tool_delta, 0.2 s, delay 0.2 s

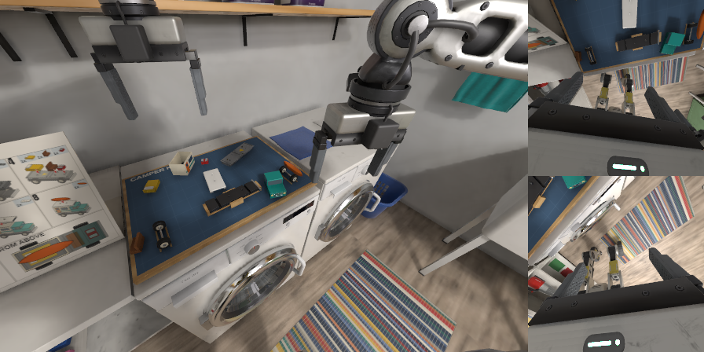R 152 211 253, 0 100 0, 99 0 16, 110. L -170 115 311, 0 100 0, 99 0 16, 110. Base. Head -9 41. Camera 460, 0 66 75, 100 0 0

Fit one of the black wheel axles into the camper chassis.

R500500500500500500500 L500499500500500500500 B501500646
